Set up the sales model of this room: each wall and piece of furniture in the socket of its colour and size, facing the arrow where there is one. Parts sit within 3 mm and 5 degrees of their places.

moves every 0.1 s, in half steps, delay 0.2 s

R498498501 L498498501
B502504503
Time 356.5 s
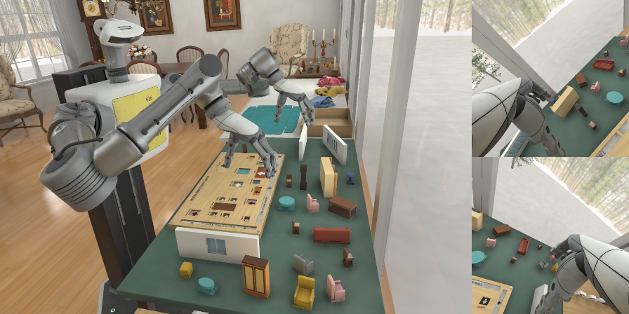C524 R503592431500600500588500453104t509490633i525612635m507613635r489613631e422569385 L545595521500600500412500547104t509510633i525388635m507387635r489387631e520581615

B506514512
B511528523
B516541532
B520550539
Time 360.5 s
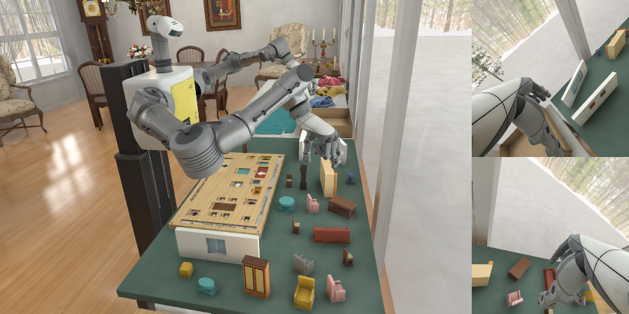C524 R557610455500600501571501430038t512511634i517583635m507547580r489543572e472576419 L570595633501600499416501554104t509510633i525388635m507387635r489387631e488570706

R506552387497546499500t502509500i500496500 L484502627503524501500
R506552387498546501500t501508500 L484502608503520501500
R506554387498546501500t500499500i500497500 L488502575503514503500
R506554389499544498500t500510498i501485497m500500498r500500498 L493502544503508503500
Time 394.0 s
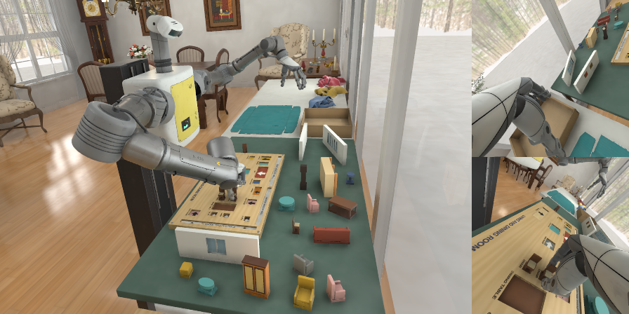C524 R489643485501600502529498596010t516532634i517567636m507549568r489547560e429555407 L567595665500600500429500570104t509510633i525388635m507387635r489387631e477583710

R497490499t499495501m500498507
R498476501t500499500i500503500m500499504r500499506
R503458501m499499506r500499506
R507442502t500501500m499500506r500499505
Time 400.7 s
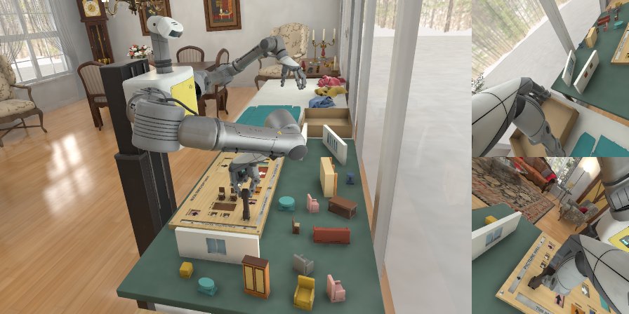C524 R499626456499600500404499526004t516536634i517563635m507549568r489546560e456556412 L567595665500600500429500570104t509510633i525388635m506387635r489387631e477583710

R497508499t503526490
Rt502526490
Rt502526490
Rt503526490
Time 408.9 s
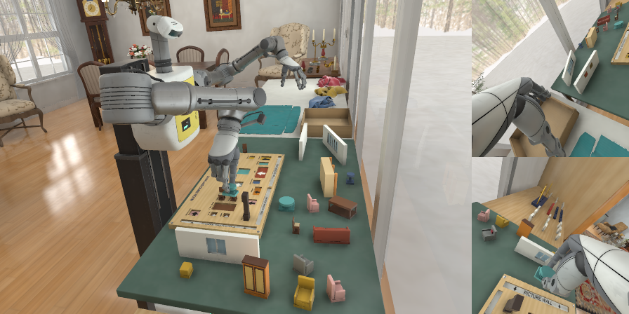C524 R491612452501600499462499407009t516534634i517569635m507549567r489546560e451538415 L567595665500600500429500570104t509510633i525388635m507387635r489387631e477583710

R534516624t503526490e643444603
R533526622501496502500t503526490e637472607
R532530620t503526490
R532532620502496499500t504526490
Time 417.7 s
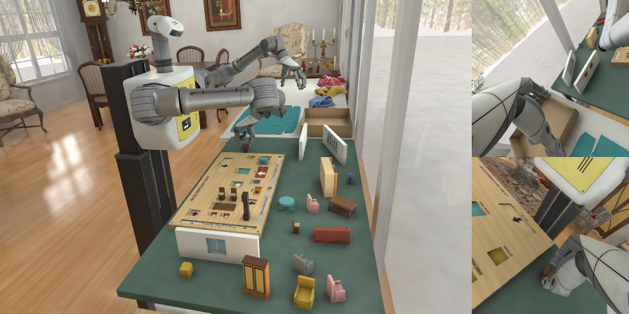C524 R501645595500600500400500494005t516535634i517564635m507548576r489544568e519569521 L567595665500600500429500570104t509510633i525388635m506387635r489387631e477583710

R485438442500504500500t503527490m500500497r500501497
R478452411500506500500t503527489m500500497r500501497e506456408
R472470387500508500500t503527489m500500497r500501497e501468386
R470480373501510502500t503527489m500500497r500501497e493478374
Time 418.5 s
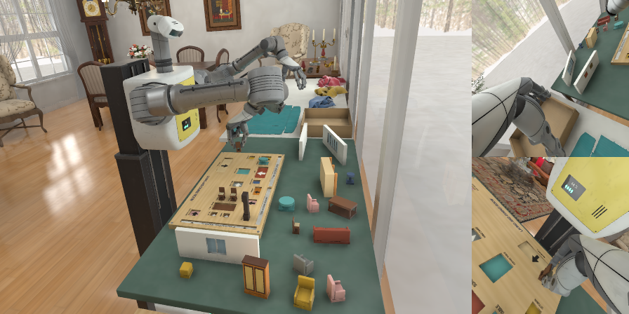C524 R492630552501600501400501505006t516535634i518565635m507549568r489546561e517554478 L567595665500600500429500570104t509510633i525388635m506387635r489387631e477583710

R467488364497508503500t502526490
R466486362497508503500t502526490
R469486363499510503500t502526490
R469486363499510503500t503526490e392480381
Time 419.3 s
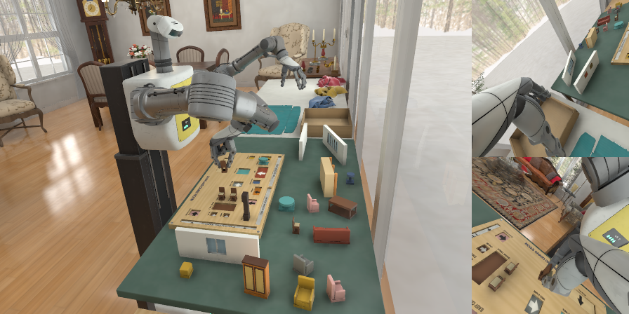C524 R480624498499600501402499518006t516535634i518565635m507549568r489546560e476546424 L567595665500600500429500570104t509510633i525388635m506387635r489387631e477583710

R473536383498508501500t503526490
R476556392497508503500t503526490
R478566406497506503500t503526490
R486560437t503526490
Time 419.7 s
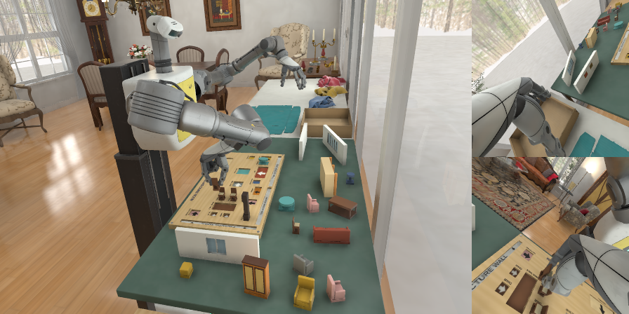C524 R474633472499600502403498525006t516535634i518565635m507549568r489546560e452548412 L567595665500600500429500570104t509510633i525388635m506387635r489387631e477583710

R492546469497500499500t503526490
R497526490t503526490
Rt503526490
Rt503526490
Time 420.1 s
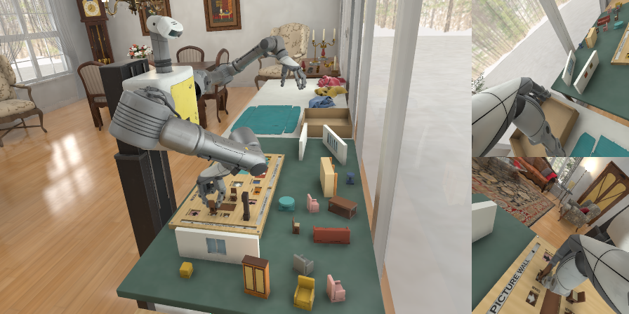C524 R473641466499600501403498525006t516535634i518565635m507549568r489546560e448552410 L567595665500600500429500570104t509510633i525388635m507387635r489387631e477583710

Rt503526490
R497500499t503526490
R497502499501504502500t503526490
R497504499501510504500t503526490
R497508499501508504500t503526490e507500502
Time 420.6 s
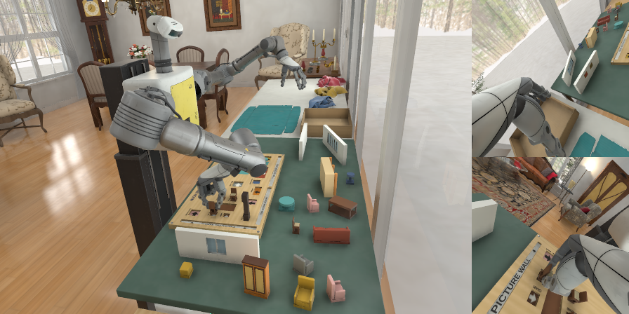C524 R473641465498600501404498526006t516535634i518565635m507549568r489546560e448552410 L567595665500600500429500570104t509510633i525388635m507387635r489387631e477583710

R496508499t503526490
R498504501t503526490
Rt503526490
Rt504526490
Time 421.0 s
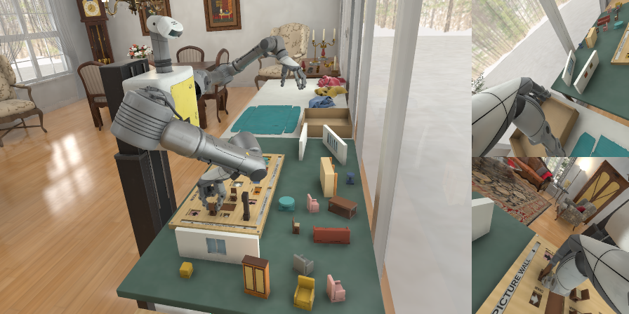C524 R473642466496600501405496530006t516535634i518565635m507549568r489546560e448552411 L567595665500600500429500570104t509510633i525388635m507387635r489387631e477583710

Rt504526490
R497500499t504526490
R497504499t504526490
R497508499t504526490
Rt504526490
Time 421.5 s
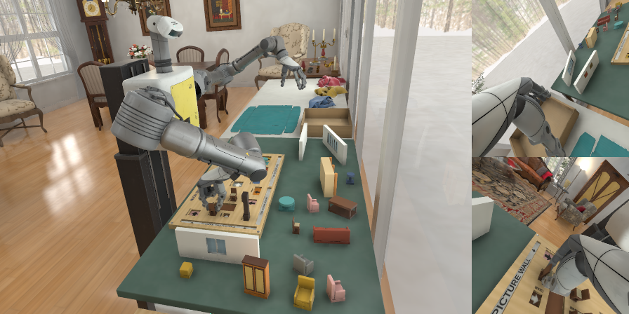C524 R473643466496600501405496530006t516535634i518565635m507549568r489546560e448552411 L567595665500600500429500570104t509510633i525388635m507387635r489387631e477583710

Rt504526490
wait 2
Rt502514496i502486495
Rt500499500i500499500
Ri500501500
hold
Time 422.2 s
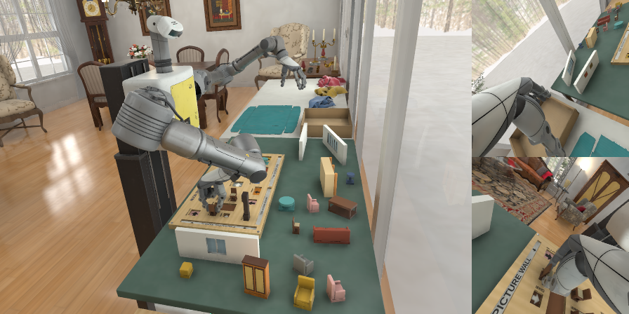C524 R473643466497600501405496530007t516534634i518565636m507549568r489546560e449552411 L567595665500600500429500570104t509510633i525388635m506387635r489387631e477583710

Rt500500499i500500499
Rt500499500i500501500
Rt499496500i499505500m500500501r500500501
R498496501t499492500i499509500m500499505r500498505
R498484501t499494500i499507500m500499506r500499506
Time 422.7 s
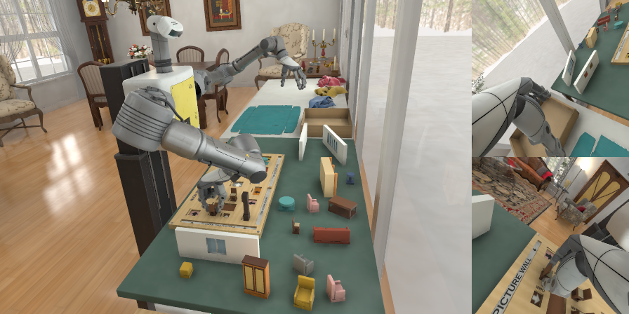C524 R473644465496600501405496530010t516532634i518568635m507549568r489546560e449552411 L567595665500600500429500570104t509510633i525388635m507387635r489387631e477583710

R499466498m500500506r500499506
R505444496m500500506r500499506
R515426493t500500501m500499505
R541416483m500499504r500499503
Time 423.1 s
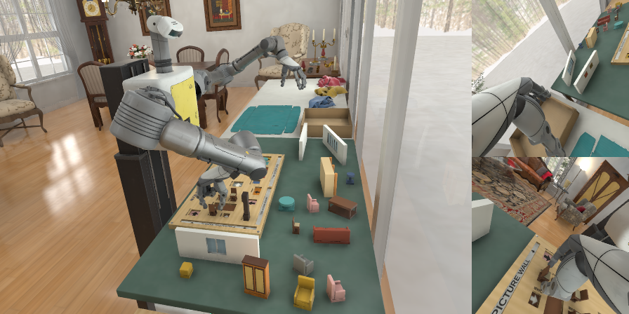C524 R473637465497600502405496530020t514526634i517576636m507548575r489544568e446549411 L567595665500600500429500570104t509510633i525388635m507387635r489387631e477583710

R565416473t500501500
R576430469499498498500m500500502r500500501
R580448468e541478516
R590472465e556490518
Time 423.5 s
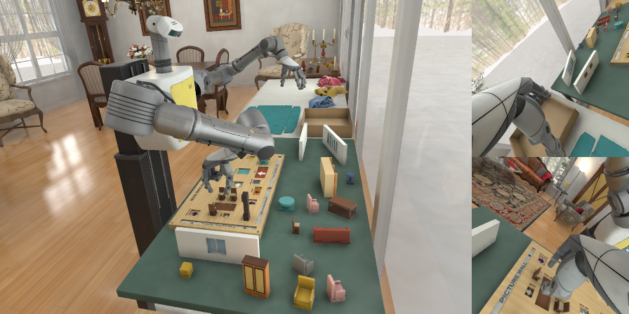C524 R483621461497600502405496530019t515526634i517576636m507547579r489543571e447544412 L567595665500600500429500570104t509510633i525388635m507387635r489387631e477583710

R599492462e567504520
R599514462497498497500
R597528461
R595544461
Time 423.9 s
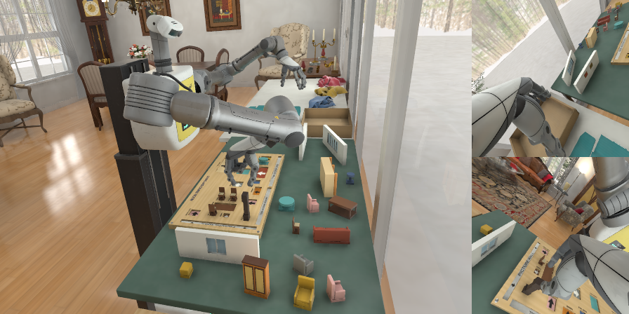C524 R506617453498600502404497528019t515526634i517576636m507547580r489544571e460544416 L567595665500600500429500570104t509510633i525388635m507387635r489387631e477583710

R597558461499498496500
R591564462498498494500
R580562468496498495500
R556552478
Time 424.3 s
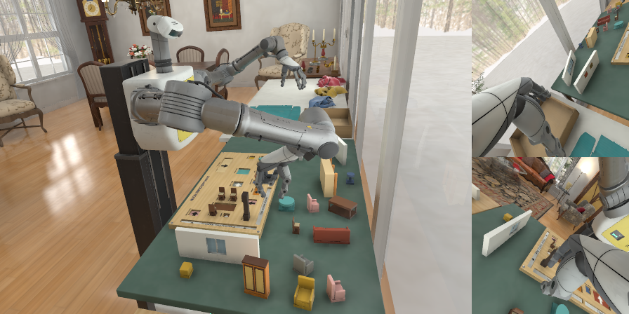C524 R524627446498600502404498528019t515526634i517576636m507547580r489544571e476553422 L567595665500600500429500570104t509510633i525388635m507387635r489387631e477583710

R529536486
R511518494
R501506497
hold
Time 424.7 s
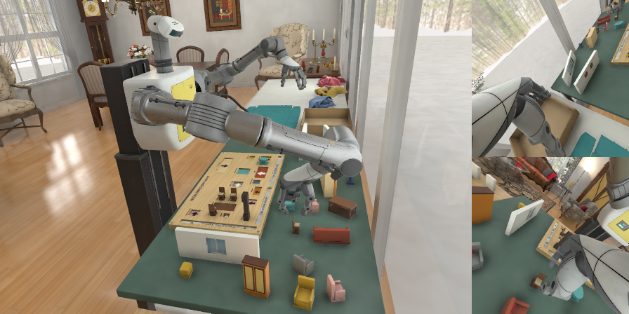C524 R535636441499600501404499527019t515526634i517576636m507547580r489544571e483559426 L567595665500600500429500570104t509510633i525388635m507387635r489387631e477583710

hold
R497518499
R497536499500498500500
R497546499e513524508
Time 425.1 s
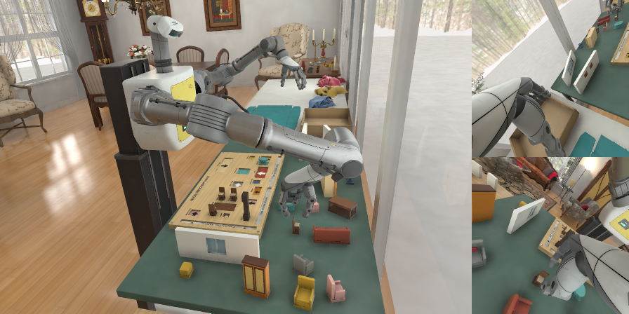C524 R535637441500600500404500527019t515526634i517576636m507547580r489544571e483559427 L567595665500600500429500570104t509510633i525388635m507387635r489387631e477583710

R498542501e511516509
R498526501e508514506
R498508501499498498500
hold
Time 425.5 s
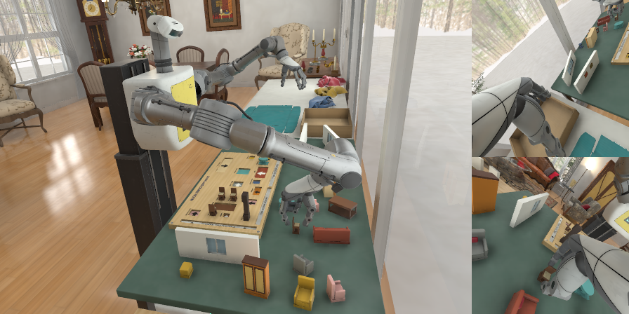C524 R535646441500600500403500526019t515526634i517576636m507547580r489544571e485563428 L567595665500600500429500570104t509510633i525388635m507387635r489387631e477583710

hold
hold
R497498499
hold
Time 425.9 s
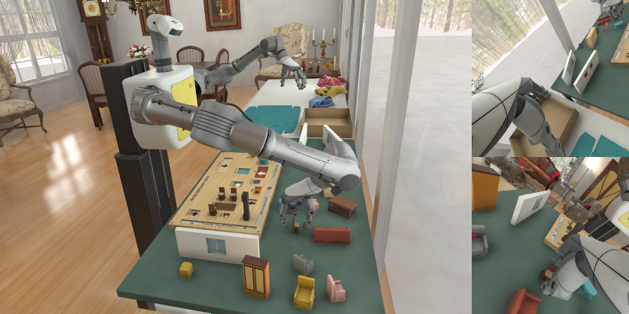C524 R535646441500600500403500525019t515526634i517576636m507547580r489544571e485563428 L567595665500600500429500570104t509510633i525388635m507387635r489387631e476583710

R496496499
hold
R497498499
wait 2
Rt500503500i499496500
Rt501504500i500495500
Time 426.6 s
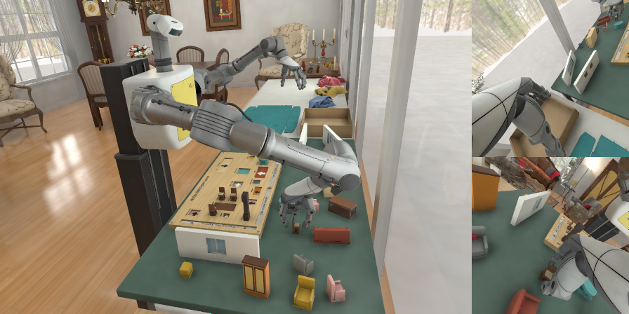C524 R535646441500600500403500525019t515526634i517576636m507547580r489544571e485563427 L567595665500600500429500570104t509510633i525388635m506387635r489387631e476583710

Ri500494500
Rt500504500i500494500
Ri500494500
Rt500503500i500494500
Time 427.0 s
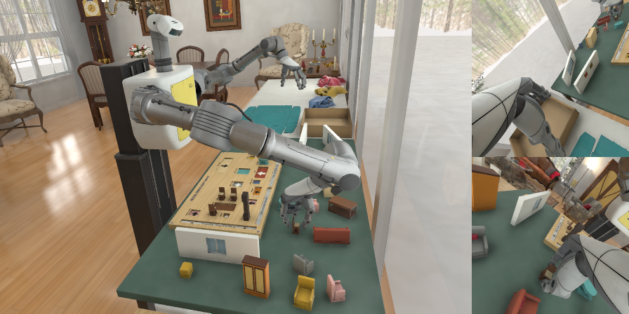C524 R535646441500600500403500525011t515531634i517569636m507547580r489544571e485563427 L567595665500600500429500570104t509510633i525388635m506387635r489387631e476583710

Rt501503500i501494500
Rt500504499i501494498
Rt501515495i502485494m500500497r500500498
Rt502525491i504476489r500500497
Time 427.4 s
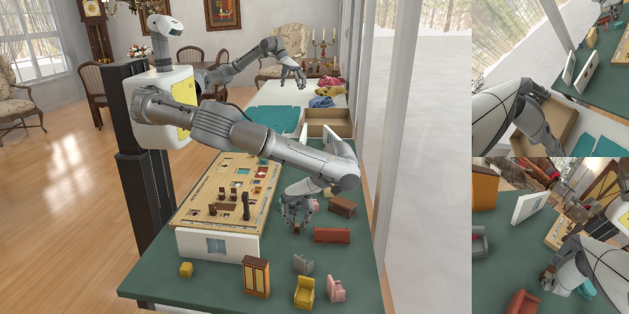C524 R535646441500600500403500525008t515532634i517565636m507547580r489544571e485563427 L567595665500600500429500570104t509510633i525388635m507387635r489387631e476583710

R497490499t503528489i505474488m500500496r500500497
R496476499t503528490m500500497r500500497
R481452506500486500500t503527490m500500497r500500497
R459428515500466500500t503527490m500500497r500500497
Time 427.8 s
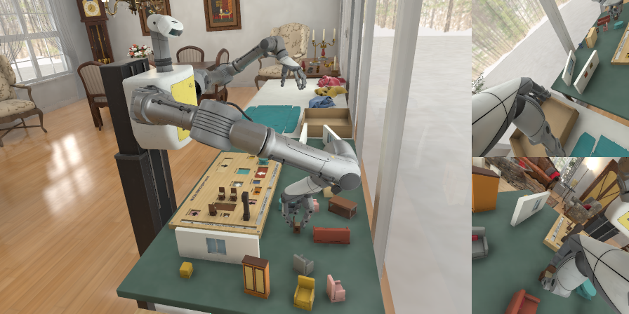C524 R534643441500600500403500524006t516533634i517563635m507547576r489544567e484562427 L567595665500600500429500570104t509510633i525388635m507387635r489387631e476583710

R438416522500450500500t503527490m500500497r500501497
R425416528501438502500t503527490m500500497r500501497
R420418532501430502500t503527490m500500497r500501497
R418420533501428502500t503527490m500500497r500501497e455422498
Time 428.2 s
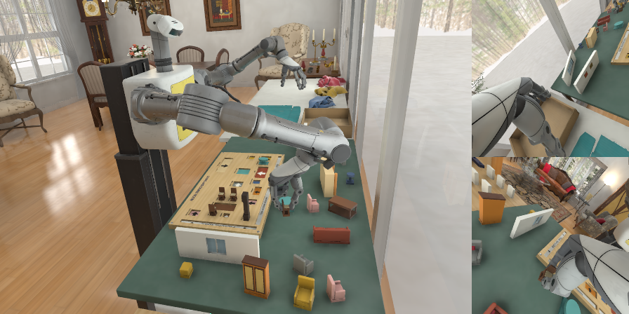C524 R521626447501600500401501485006t516534634i517563635m507548572r489545563e476548423 L567595665500600500429500570104t509510633i525388635m507387635r489387631e476583710

R419430530499432504500t503527490m500500497e457422503
R425444528499438504500t503527490m500501497r500501499e464438505
R431464526499440504500t503528490r500501499e468448504
R427484528499438503500t503528490e472460503
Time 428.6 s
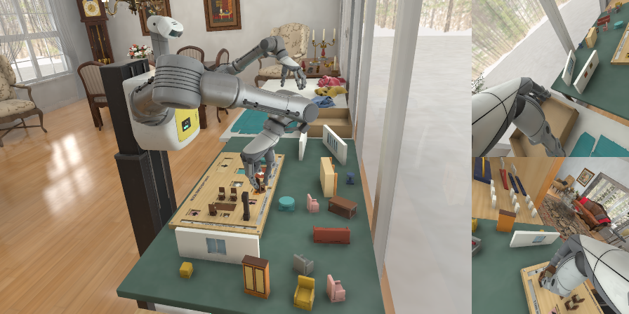C524 R507613453501600500416500445006t516534634i517563635m507548569r489546561e465533422 L567595665500600500429500570104t509510633i525388635m506387635r489387631e477583710

R430502525499442503500t503527490e477480499
R442514521501452502500t503527489e487494498
R453540517501460502500t503527489
R459572515501464502500t503527489
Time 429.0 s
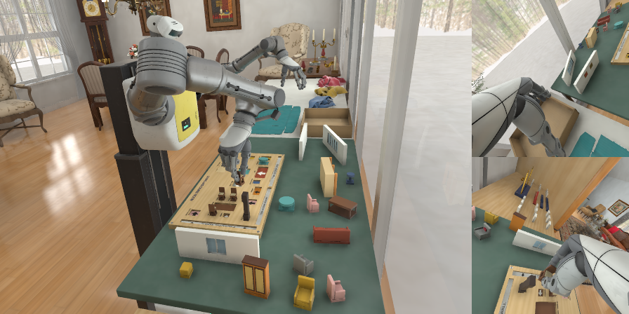C524 R493613458501600499446499416006t516534634i517564635m507549568r489546560e460528422 L567595665500600500429500570104t509510633i525388635m507387635r489387631e477583710

R461596515501468502500t503527490
R464602514501472502500t503527490
R470588512500478500500t503527490e554550510
R483560506500486500500t503527490
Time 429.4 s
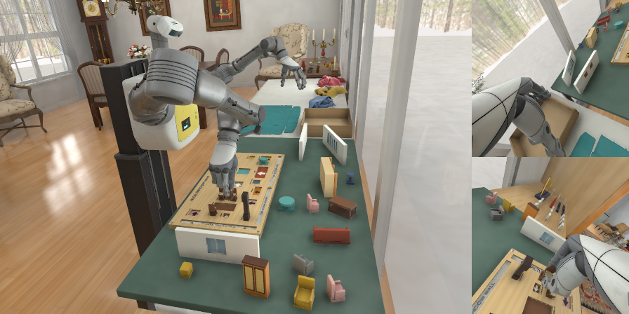C524 R485632462500600499468499405006t516534634i517564635m507549568r489546560e468537422 L567595665500600500429500570104t509510633i525388635m507387635r489387631e477583710

R492532501500494500500t503527490
R496512499t503527490
Rt503527490
Rt503527490
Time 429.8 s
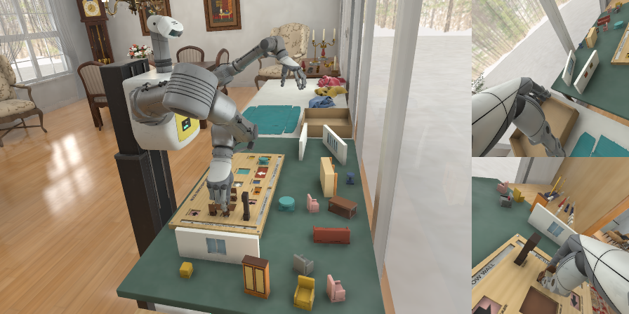C524 R483641462500600498474498403006t516534634i517564635m507549568r489546560e473542423 L567595665500600500429500570104t509510633i525388635m507387635r489387631e477583710

Rt503527490
R497500499t503527490
R497504499500504500500t503527490
R497506499t503527490
R499508498501502502500t503527490
R497508499t503527490
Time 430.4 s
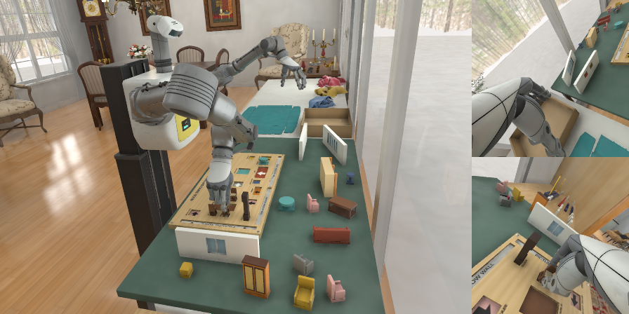C524 R483641462500600498473498404006t516534634i517564635m507549568r489546560e474543423 L567595665500600500429500570104t509510633i525388635m507387635r489387631e477583710

R497504499t503527490
Rt503527490
Rt503527490
Rt503527490
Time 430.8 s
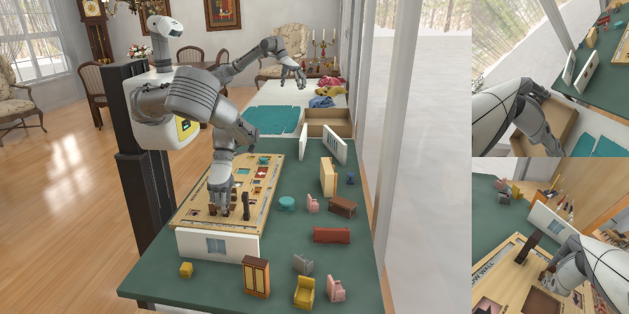C524 R483642462499600499472498404006t516534634i517564635m507549568r489546560e474544424 L567595665500600500429500570104t509510633i525388635m506387635r489387631e477583710

R497502499t503527490
R497506499t503527490
R497506499t503527490i505474489
Rt503527490
Rt503527490
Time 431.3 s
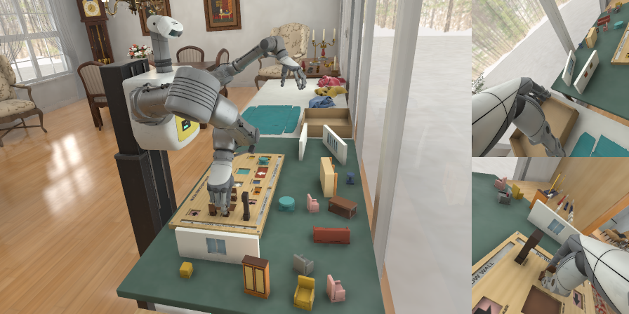C524 R483643462499600499472498404006t516534634i517564635m507549568r489546560e475544424 L567595665500600500429500570104t509510633i525388635m507387635r489387631e477583710

Rt503527489
R497500499t503527489i505474488
Rt503527489
Rt503527490
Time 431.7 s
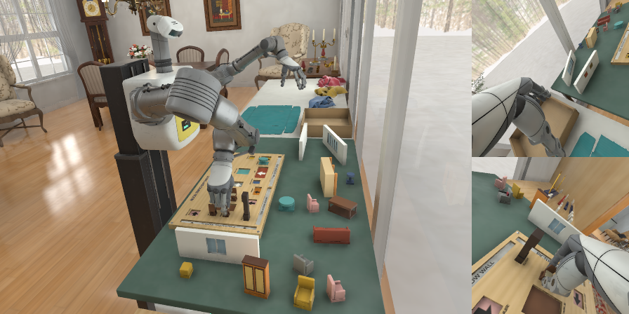C524 R483643462499600499472498404006t516534634i517564635m507549568r489546560e475544424 L567595665500600500429500570104t509510633i525388635m507387635r489387631e477583710

R497502499t503526490
Rt503527490
Rt503527490
Rt503527490
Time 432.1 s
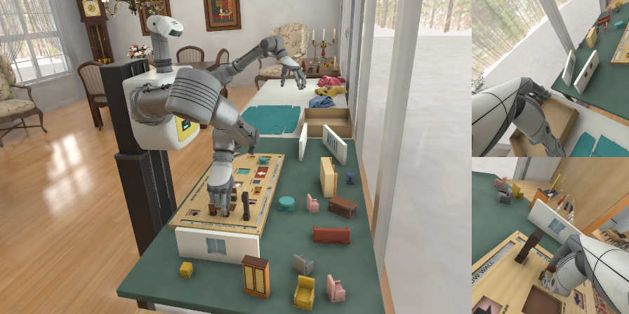C524 R483643462499600499472498404006t516534634i517564635m507549568r489546560e475544424 L567595665500600500429500570104t509510633i525388635m506387635r489387631e477583710

Rt503527490
Rt502521493i503480492
Rt501507498i501493498
Rt500499500i501500500
Ri500501500
hold
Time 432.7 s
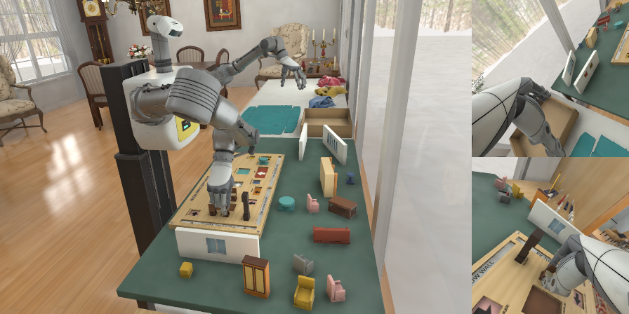C524 R483643462499600499472498404009t516532634i517565636m507549568r489546560e475544424 L567595665500600500429500570104t509510633i525388635m506387635r489387631e477583710

Rt500500499i500501500
Rt500498500i500502500
Rt499495500i499507500m500499503r500499503
R497498499m500499505r500499506
R497488499t500498501m499499508r500499507
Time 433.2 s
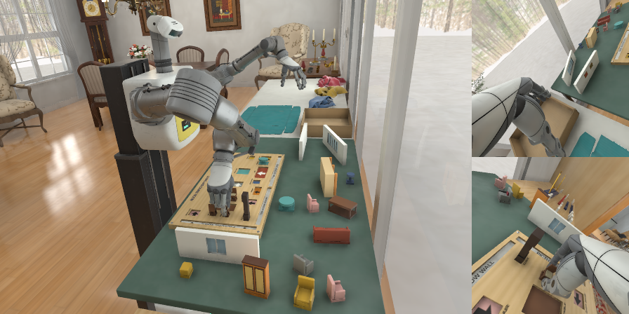C524 R483644462499600499472498404011t515531634i517568636m507549568r489546560e475545424 L567595665500600500429500570104t509510633i525388635m507387635r489387631e477583710

R498474501i500501500r500499506
R498456501t500501500m500501504r500499505
R497444499m500500502r500499503
R497450499m500500502r500499502
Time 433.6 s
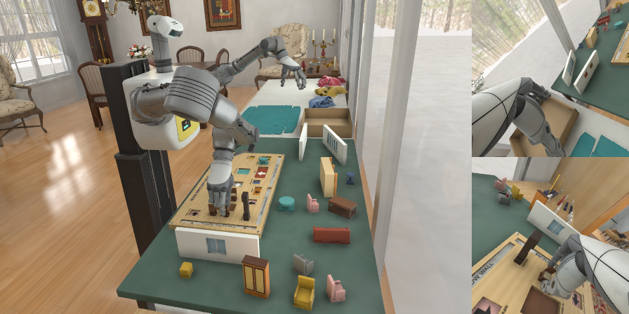C524 R483638463499600499472498404016t515528634i516574636m507547576r489544569e472541423 L567595665500600500429500570104t509510633i525388635m507387635r489387631e477583710

R497466499m500500502
R499484498m500500502
Rm500500502
R497500499m500500502
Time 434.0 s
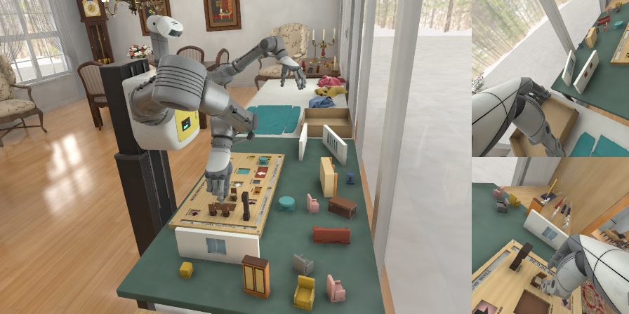C524 R483631462499600499472498404016t515528634i516574636m507547578r489543571e468536422 L567595665500600500429500570104t509510633i525388635m507387635r489387631e477583710

hold
hold
Rt499496501i500505501m499500505
Rt497485503i500516502m498505524
Rt495472501i503528501m497530546
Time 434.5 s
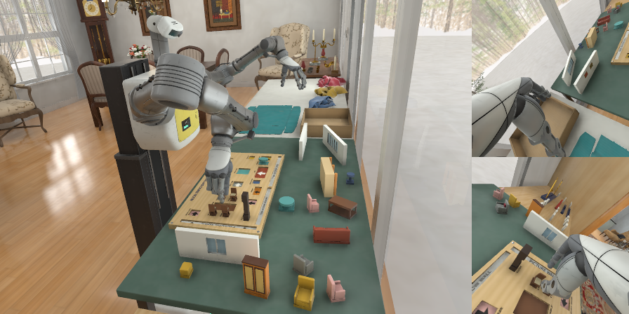C524 R483631462499600499472498404016t515528634i516574636m507547580r489543571e468536422 L567595665500600500429500570104t509510633i525388635m507387635r489387631e477583710

Rt495468498i506529499m501556547
Rt497477496i505520497m501553527
Ri506511497m502536507
Ri504505499m501516500
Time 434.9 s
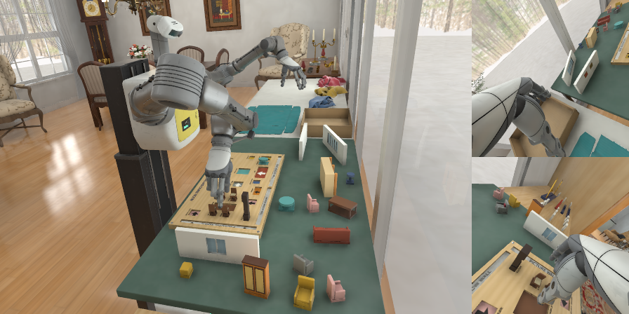C524 R483631462499600499472498404083t510497635i521605637m505588633r489543571e468536422 L567595665500600500429500570104t509510633i525388635m507387635r489387631e477583710

hold
Rt500499500m500503500
R502496493t501507501i500494501m500495500
R508488480t502510501i500490501m500491500e479486494
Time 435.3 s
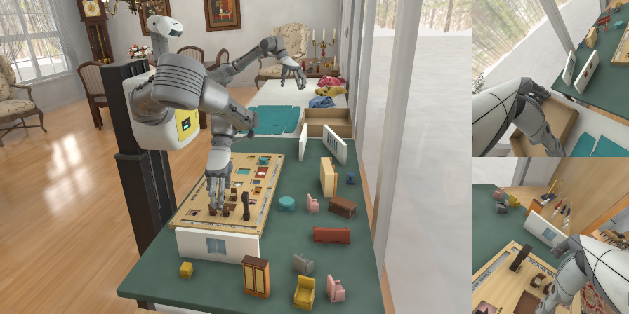C524 R483631462499600499472498404104t509490633i526613635m507612635r489543571e468536422 L567595665500600500429500570104t509510633i525388635m507387635r489387631e477583710

R519476460501502497500t502512501i500489500m500489500e451478486
R532460435501504497500t502511500i500490499m500489500
R541456418500504500500t502511500i500490500m500489500
R544462414500504500500t502511500i500490500m500489500
